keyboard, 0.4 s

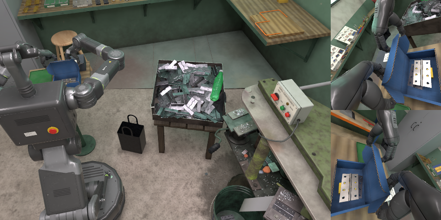R -643 1056 1399, -1 100 4, -89 -3 45, 52, tips 15 13 124, 23 80 125, 6 81 125, -10 40 66, -22 39 59. L -795 1056 1370, -2 100 4, -65 2 -76, 52, tips 15 -13 124, 24 -80 125, 7 -80 125, -10 -40 66, -22 -39 59. Base. Camera 2017, -2 74 67, 100 2 0

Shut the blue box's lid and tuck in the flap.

R> a11 f4 s16 i8 j2 L> d18 f5 s10 i8 j2
